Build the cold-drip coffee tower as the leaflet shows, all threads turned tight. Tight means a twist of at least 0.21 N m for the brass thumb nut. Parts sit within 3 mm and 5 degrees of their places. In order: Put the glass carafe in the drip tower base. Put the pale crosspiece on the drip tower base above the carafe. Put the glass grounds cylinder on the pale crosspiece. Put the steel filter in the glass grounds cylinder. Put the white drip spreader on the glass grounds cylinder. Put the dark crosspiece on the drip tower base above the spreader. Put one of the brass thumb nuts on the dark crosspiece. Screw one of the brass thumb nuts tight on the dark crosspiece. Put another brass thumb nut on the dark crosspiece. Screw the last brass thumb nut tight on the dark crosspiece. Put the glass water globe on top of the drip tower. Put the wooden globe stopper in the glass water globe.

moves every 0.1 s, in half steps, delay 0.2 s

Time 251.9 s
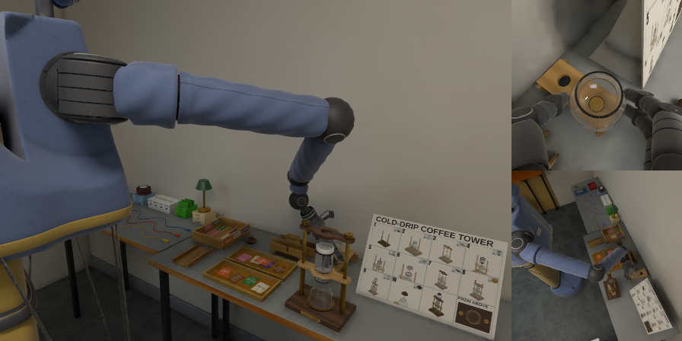C514 R581660551558581497495500400089t500442676i515554678m485554678e547520471

Rt500504500i500501500m500500499
Ri500497500m500498500
Rt500509500i500492500m500493500
Rt500514499i500487499m500487499
R497496501t500515499m500487499
Rt500516499i500487499m500486499
Ri500487499
Rt500516499
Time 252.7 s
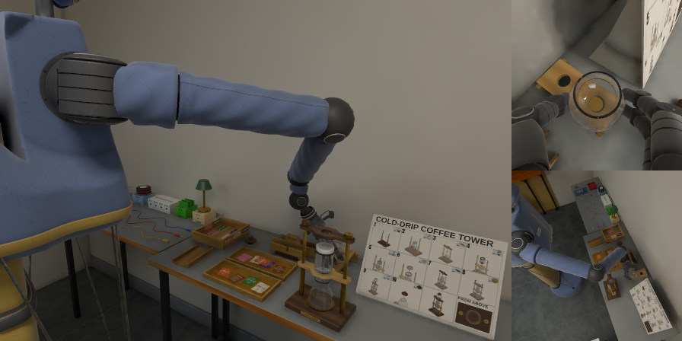C514 R581660551558581497495500400083t500445676i515551678m485551678e547520471

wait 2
R497478501
R497458501e502476497
R497436501e506462492
R495422497e510458482
R487414487500496500500e514450469
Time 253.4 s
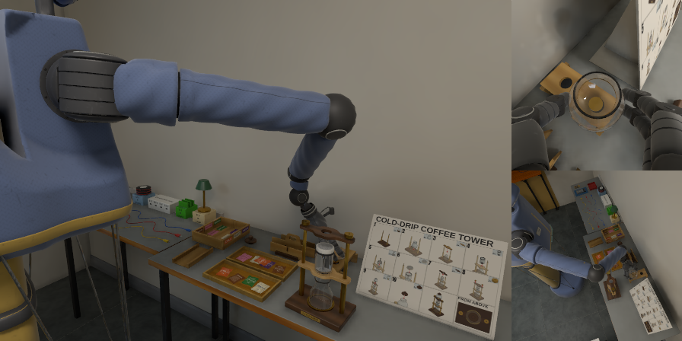C514 R582653551558581497495500400083t500445676i515551678m485551678e548515469

R483406476500490500500
R474402463499484502500
R470402455497482501500
R466404450498482499500
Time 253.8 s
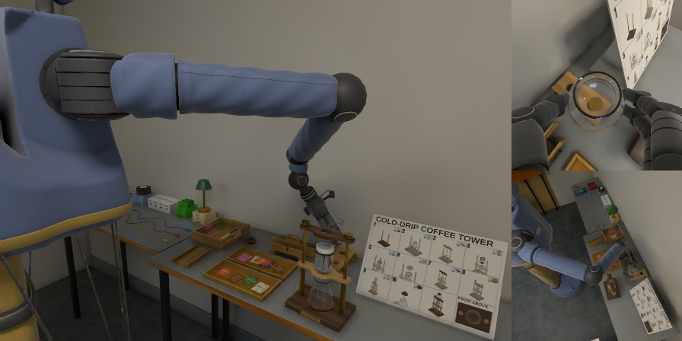C514 R578633546558582502503500400083t500445676i515551678m485551678e552501458

R462406445500482500500
R460410441500482500500e508448406
R458412437497482501500e504452406
R457416435497484501500e500456401
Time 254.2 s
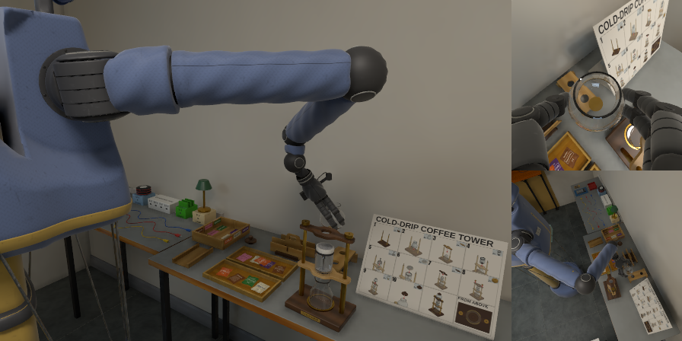C514 R570613535557581511517501402083t500445676i515551678m485551678e554488438

R457420432500484500500e496464400
R454422430500484500500e492468395
R453424427497484501500
R454428422497484501500
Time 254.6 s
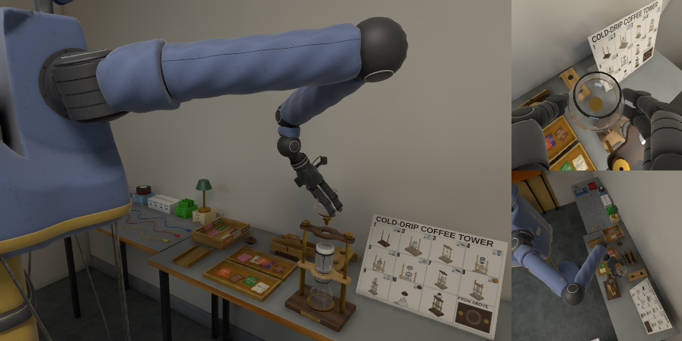C514 R561596520555581518530501405083t500445676i515551678m485551678e553479416

R455438421499482502500
R458456420500480500500
R460472420498480499500e465526360
R465488423498480499500e457528361
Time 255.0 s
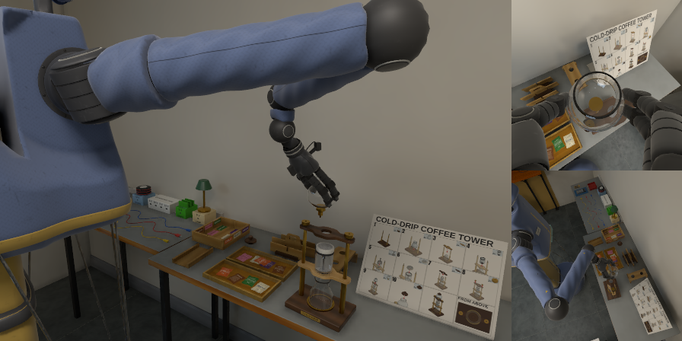C514 R552583502552581526543501410083t500445676i515551678m485551678e549478388

R470502431500480500500e449542359
R475514437500480500500e444558362
R482518449500484500500e448566385
R487518462500488500500e452558407
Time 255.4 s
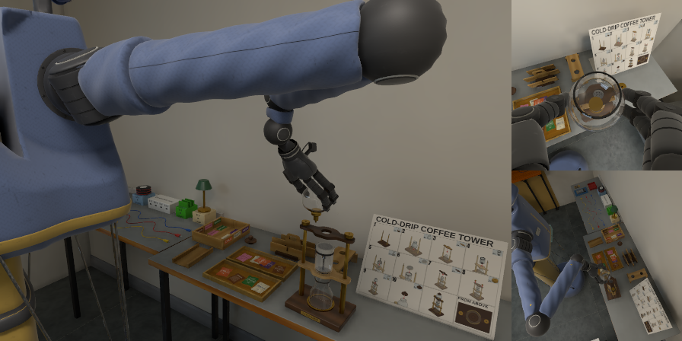C514 R545584487548581533557500418083t500445676i515551678m485551678e539486361

R491514474500490500500
R492510483500494500500
R492506490500496500500
R495502494
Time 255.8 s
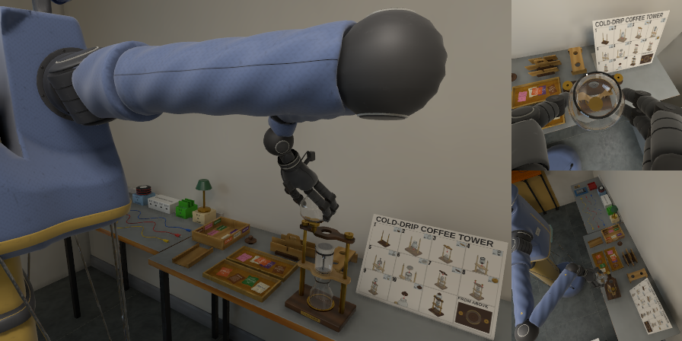C514 R544588480545581537563500423083t500445676i515551678m485551678e532494347

R496500495500498500500
R496498495
hold
hold
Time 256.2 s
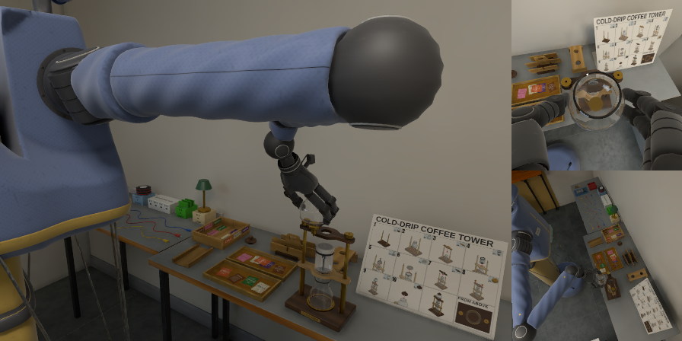C514 R543589479545581537564500423083t500445676i515551678m485551678e530496344

hold
hold
hold
hold
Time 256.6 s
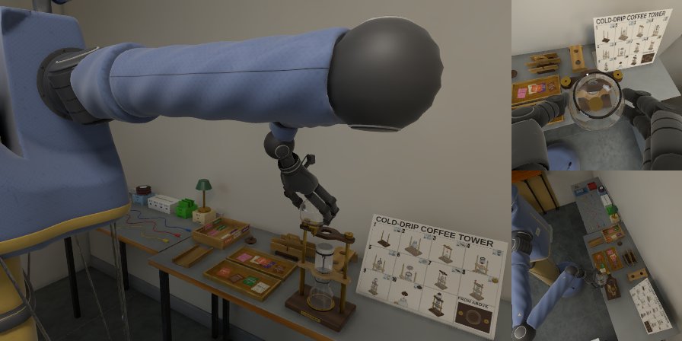C514 R543589479545581537564500423083t500445676i515551678m485551678e530496344

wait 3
R494496501
R493496503
hold
hold
R499496502
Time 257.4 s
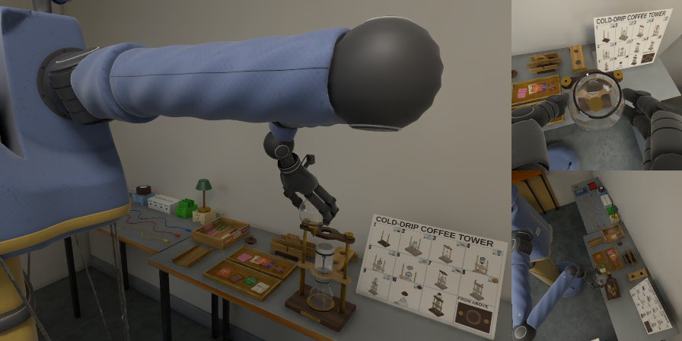C514 R543589479545581537564500423083t500445676i515551678m485551678e530496345

R507496512
R518496527
R531498543
R540500551501500503500
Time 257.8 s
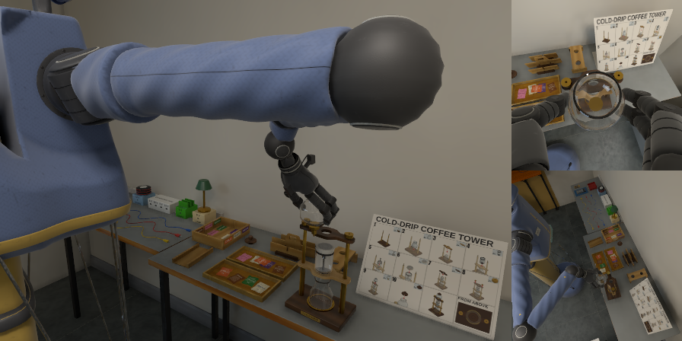C514 R545589481545581537564500423083t500445676i515551678m485551678e532495348

R538502548e521484536
R529506539
R515514525
R507520512
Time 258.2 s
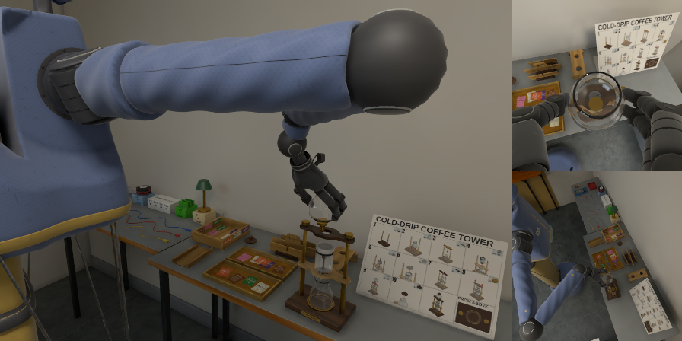C514 R554591492544582537564501423083t500445676i515551678m485551678e538490358

R501520503
R497514501
R496506499e496522488
R494502501e495522487
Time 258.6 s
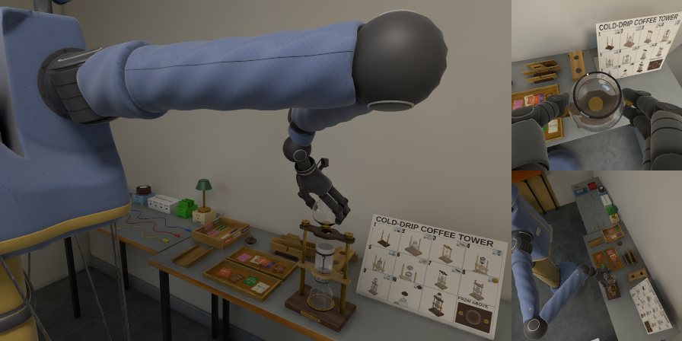C514 R556596494544582537564501423083t500445676i515551678m485551678e539492360

hold
hold
hold
hold
